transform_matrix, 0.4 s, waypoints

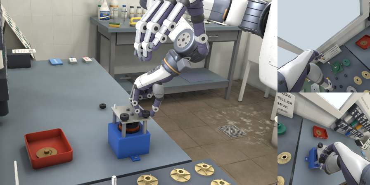R 482 -145 139, 0 1 -100, 86 -50 0, 16, tips 13 30 124, 24 62 125, 6 62 124, -10 40 60, -21 40 54. L 572 116 391, 0 0 -100, -100 0 0, 96, tips 15 12 123, 21 -106 124, 4 -106 125, -13 -107 122, -28 -104 102. Base. Camera 819 528 505, -39 -84 -38, -92 39 6
right matrix: 0.504 0.864 0.000 0.482 0.864 -0.504 0.009 -0.145 0.008 -0.005 -1.000 0.139; gripper: 0.016; thumb: 0.013 0.030 0.124; index: 0.024 0.062 0.125; middle: 0.006 0.062 0.124; ring: -0.010 0.040 0.060; little: -0.021 0.040 0.054
left matrix: 0.000 -1.000 0.000 0.572 -1.000 0.000 0.000 0.116 0.000 0.000 -1.000 0.391; gripper: 0.096; thumb: 0.015 0.012 0.123; index: 0.021 -0.106 0.124; middle: 0.004 -0.106 0.125; ring: -0.013 -0.107 0.122; little: -0.028 -0.104 0.102
base: 0.000 0.000 0.000

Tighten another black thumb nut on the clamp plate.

right matrix: 0.994 0.108 -0.002 0.484 0.108 -0.994 0.002 -0.144 -0.002 -0.002 -1.000 0.138; gripper: 0.001; thumb: 0.019 0.053 0.116; index: 0.022 0.051 0.122; middle: 0.006 0.053 0.120; ring: -0.010 0.042 0.056; little: -0.022 0.042 0.051
left matrix: 0.000 -1.000 0.000 0.572 -1.000 0.000 -0.001 0.116 0.001 0.000 -1.000 0.391
